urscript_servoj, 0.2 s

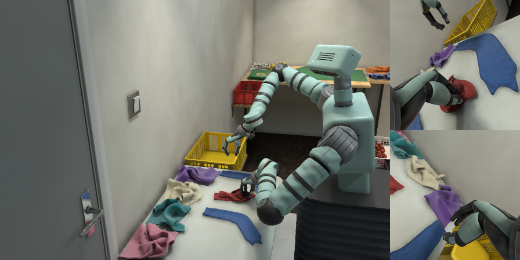R joints 107 63 -119 118 -153 54 -94, 508 -183 232, 0 0 -100, 100 9 0, 27, tips 13 20 104, 18 59 105, 3 59 105. L joints 46 33 -68 119 38 -89 88, 395 8 128, 4 -3 -100, -89 45 -6, 0, tips 11 -34 105, 14 -46 106, 3 -46 105. Torso joints 227. Base. Camera 160 1434 997, 29 -89 -36, -95 -30 -3
servoj([1.8686, 1.0960, -2.0707, 2.0638, -2.6753, 0.9492, -1.6482]) # right
rq_move(171) # right
set_thumb([0.013, 0.020, 0.104]) # right
set_index([0.018, 0.059, 0.105]) # right
set_middle([0.003, 0.059, 0.105]) # right
servoj([0.7945, 0.5810, -1.1809, 2.0706, 0.6614, -1.5527, 1.5300]) # left
rq_move(255) # left
set_thumb([0.011, -0.034, 0.105]) # left
set_index([0.014, -0.046, 0.106]) # left
set_middle([0.003, -0.046, 0.105]) # left
set_torso([0.227])
set_base([0.000, 0.000, 0.0000])

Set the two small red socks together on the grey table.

servoj([1.8695, 1.0971, -2.0708, 2.0649, -2.6753, 0.9496, -1.6485]) # right
rq_move(170) # right
set_thumb([0.013, 0.020, 0.105]) # right
servoj([0.8109, 0.5601, -1.1519, 2.0649, 0.7455, -1.6307, 1.5591]) # left
set_thumb([0.016, -0.059, 0.095]) # left
set_index([0.017, -0.030, 0.099]) # left
set_middle([0.004, -0.040, 0.102]) # left
